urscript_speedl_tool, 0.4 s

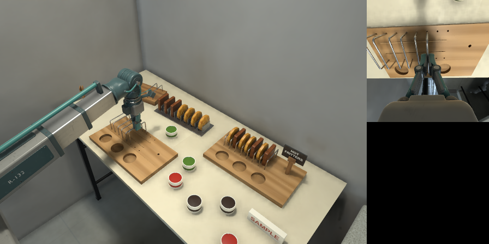R -196 760 864, 0 100 0, 73 0 -69, 3. Base. Camera 1636, 0 65 76, 100 0 0

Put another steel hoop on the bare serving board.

speedl(in_tool([0.000, 0.000, 0.037, 0.00, 0.00, 0.00]), a=5)
rq_move(255)
set_base([0.000, 0.000, 0.000])
